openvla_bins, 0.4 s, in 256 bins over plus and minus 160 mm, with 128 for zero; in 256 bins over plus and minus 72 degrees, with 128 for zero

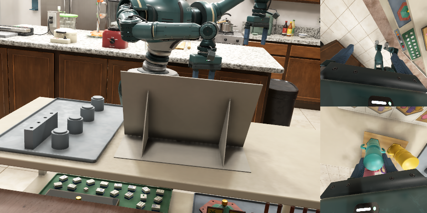R 155 -71 1368, -9 95 29, -95 0 -31, 50. L 450 -306 1753, -8 95 29, -82 10 -56, 110. Base. Camera 494, 8 -95 -29

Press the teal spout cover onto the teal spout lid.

127 135 130 128 128 128 84 128 128 128 128 128 128 255 128 128 128
